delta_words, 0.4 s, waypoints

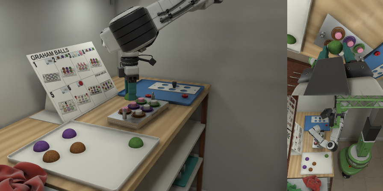R -54 344 1018, 0 100 0, -26 0 96, 49. Base. Camera 448, 0 32 95, 100 1 0

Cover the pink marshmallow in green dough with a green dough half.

R right 30 down 16 away 95 tipaway 0 close 4 B500500500
